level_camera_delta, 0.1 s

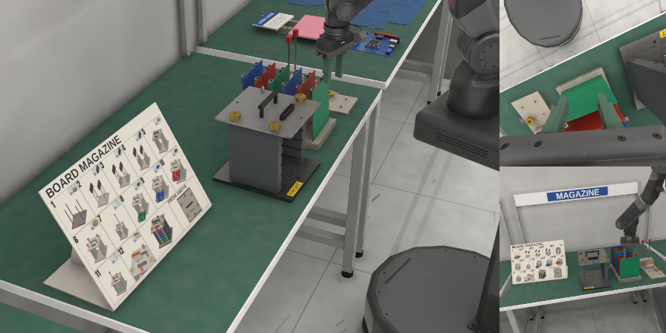R 230 893 1791, 0 100 0, -70 0 -72, 42. Base. Camera 1906, 0 55 83, 100 0 0

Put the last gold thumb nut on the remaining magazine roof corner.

R526525552501473500500
